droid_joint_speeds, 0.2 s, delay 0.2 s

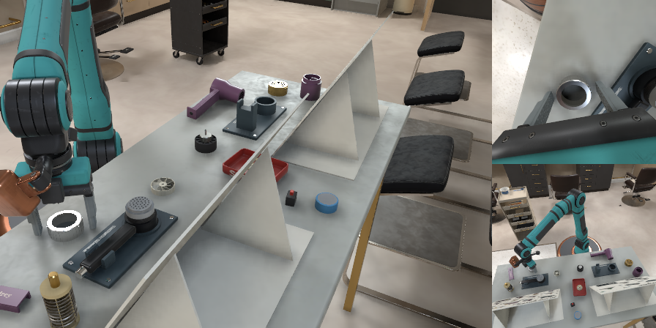R joints 66 5 104 0 71 0, 318 -574 17, 0 0 -100, 91 41 0, 79. Camera 726 -1110 537, -14 83 -54, 98 19 4

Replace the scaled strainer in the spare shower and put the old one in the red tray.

[0.00, 0.00, -0.01, 0.00, 0.01, 0.00, 0.81]
